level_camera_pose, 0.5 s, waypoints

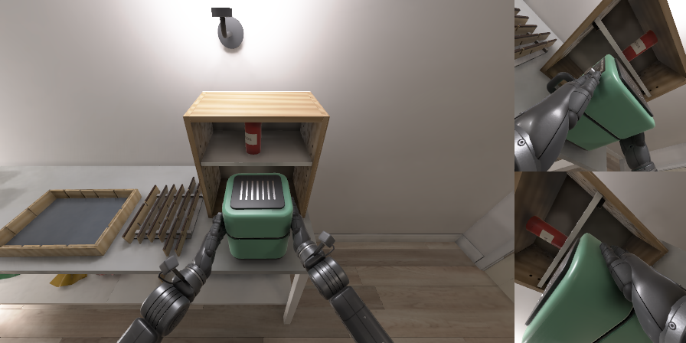R 42 472 377, -89 3 46, 46 10 88, 30, tips 56 104 74, 27 144 96, 4 154 101, -18 146 96, -40 125 82. L -46 465 301, 92 6 38, 38 -12 -92, 30, tips 56 -104 75, 27 -143 97, 4 -153 102, -18 -144 99, -40 -123 85. Base. Head 0 38. Camera 642, 0 62 79, 100 0 0
R511618344411503546546510588030t500500500i500500500m500500500r500500500l500500500 L489616325592506538538488408030t500500500i500500500m500500500r500500500l500500500 B500500500 E500500

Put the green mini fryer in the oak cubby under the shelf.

R506616365410502543543507590015t500499501i501494506m502491510r503492510l500497503 L493613346596503526527493404014i504517515m505517515r506510509l499500499
